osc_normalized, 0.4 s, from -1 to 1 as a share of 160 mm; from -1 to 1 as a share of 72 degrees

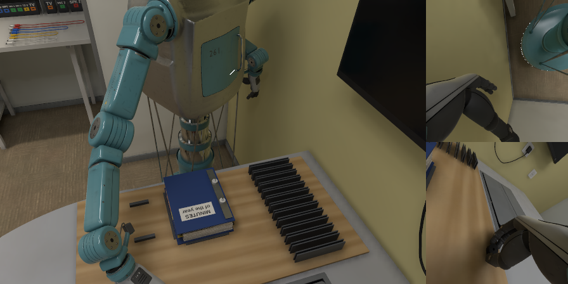R 414 -614 774, 0 0 -100, 98 21 0, 20, tips 15 27 124, 24 62 125, 6 62 125. L 15 318 785, -80 14 -59, -60 -29 75, 96, tips 15 12 123, 21 -106 124, 4 -106 125. Base. Camera 729 -795 1592, -47 59 -66, 77 63 2

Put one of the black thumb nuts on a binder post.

[0.000, 0.000, 0.000, 0.000, 0.000, 0.000, 0.93, 0.006, 0.026, -0.008, -0.002, -0.015, -0.005, 0.000, -0.018, -0.002, 0.000, 0.000, 0.000, 0.000, 0.000, 0.000, -1.00, 0.000, 0.000, 0.000, 0.000, 0.000, 0.000, 0.000, 0.000, 0.000, 0.000, 0.000, 0.000]
